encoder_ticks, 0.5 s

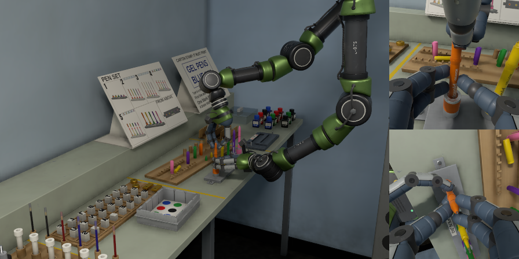R joints -39 39 43 24 -102 52, 513 165 988, 16 -3 -99, 97 -19 16, 0, tips 0 -10 146, 12 10 147, -12 5 146. L joints 5 -12 66 -66 51 144, 508 168 925, 99 -1 -17, -1 -100 0, 7, tips 0 12 145, 12 -12 147, -12 -12 146. Torso joints 831. Base. Camera -114 1621 1545, 42 -85 -30, -90 -44 0
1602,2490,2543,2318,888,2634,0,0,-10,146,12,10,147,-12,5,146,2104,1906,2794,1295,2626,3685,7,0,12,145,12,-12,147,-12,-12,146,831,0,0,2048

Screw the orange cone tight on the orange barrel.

1628,2352,2764,2439,1230,3341,0,0,-6,144,12,4,145,-12,5,146,2105,1906,2795,1295,2627,3685,0,0,7,144,12,-8,145,-12,-11,146,831,0,0,2048
